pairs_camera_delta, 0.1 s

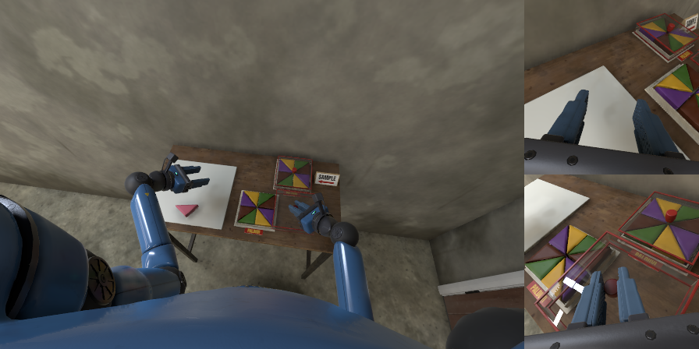R 119 117 826, -49 -24 84, 80 -51 32, 19. L -229 4 867, 65 -11 75, 60 68 -42, 56. Base. Camera 855, 0 -53 -85

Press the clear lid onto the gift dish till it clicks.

R: position x=-47 y=-9 z=+4 rotation rx=+0.2 ry=-0.2 rz=+0.0 grip=-4 | base forward=+0 left=+0 turn_left=+0.0
